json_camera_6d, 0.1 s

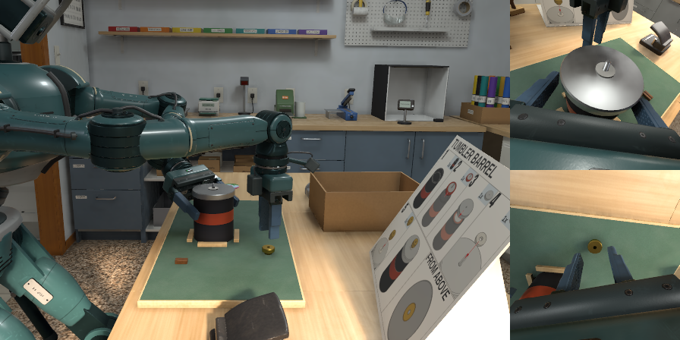R 29 119 947, -2 97 23, 36 23 -91, 40. L -89 81 1027, 66 57 -49, -68 18 -71, 108. Base. Camera 408, 1 -97 -24
{"right": {"position": [0.029, 0.119, 0.947], "rotation": [0.932, -0.063, 0.356, 0.361, 0.225, -0.905], "gripper": 0.040}, "left": {"position": [-0.089, 0.081, 1.027], "rotation": [0.317, -0.800, -0.509, -0.682, 0.181, -0.709], "gripper": 0.108}, "base": [0.000, 0.000, 0.000]}

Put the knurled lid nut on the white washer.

{"right": {"position": [0.029, 0.125, 0.948], "rotation": [0.933, -0.064, 0.354, 0.359, 0.225, -0.906], "gripper": 0.040}, "left": {"position": [-0.089, 0.081, 1.027], "rotation": [0.317, -0.800, -0.509, -0.682, 0.181, -0.709], "gripper": 0.108}, "base": [0.000, 0.000, 0.000]}
